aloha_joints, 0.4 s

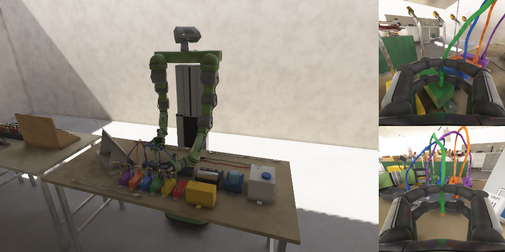R joints -19 -49 17 95 8 27 70, 396 -117 110, 97 22 -5, 22 -97 0, 0, tips 19 -7 128, 18 7 130, -18 12 129, -18 -12 129. L joints -4 2 20 43 128 -48 -22, 632 7 81, 75 -66 -6, -66 -75 0, 0, tips 18 8 130, 18 -6 130, -18 -12 130, -18 12 130. Torso joints 777. Base. Camera 1609 542 827, -88 -29 -38, -30 95 -3
[-0.069, 0.035, 0.356, 0.752, 2.226, -0.845, -0.376, 0.00, 0.018, 0.008, 0.130, 0.018, -0.006, 0.130, -0.018, -0.012, 0.130, -0.018, 0.012, 0.130, -0.327, -0.847, 0.304, 1.662, 0.134, 0.474, 1.225, 0.00, 0.019, -0.007, 0.128, 0.018, 0.007, 0.130, -0.018, 0.012, 0.129, -0.018, -0.012, 0.129, 0.777, 0.000, 0.000, 0.000]

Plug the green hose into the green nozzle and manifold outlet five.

[-0.069, 0.068, 0.316, 0.719, 2.257, -0.858, -0.409, 0.00, 0.018, -0.009, 0.116, 0.018, 0.021, 0.108, -0.018, 0.016, 0.109, -0.018, -0.014, 0.110, -0.322, -0.845, 0.305, 1.663, 0.126, 0.466, 1.237, 0.00, 0.019, 0.009, 0.117, 0.018, -0.020, 0.108, -0.018, -0.015, 0.109, -0.018, 0.015, 0.110, 0.776, 0.000, 0.000, 0.000]
